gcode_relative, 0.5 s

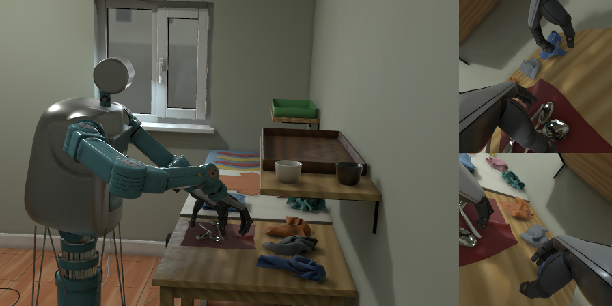R 569 -209 93, 0 0 -100, 91 41 0, 47, tips 15 16 125, 21 78 126, 4 78 125. L 477 -57 58, -1 0 -100, -100 1 1, 89, tips 15 5 124, 21 -99 125, 4 -99 125. Base. Camera 613 -1930 710, -4 98 -21, 100 4 4

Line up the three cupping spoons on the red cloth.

T1 G91 G1 X0.0 Y0.0 Z0.0 A0.0 B0.0 C0.0 S46.9
T2 G91 G1 X8.2 Y-0.7 Z-0.2 A0.2 B1.0 C3.0 S62.9
T2 M100 (thumb) 0.0 -13.4 0.1
T2 M100 (index) 0.0 13.4 0.1
T2 M100 (middle) 0.0 13.6 0.0
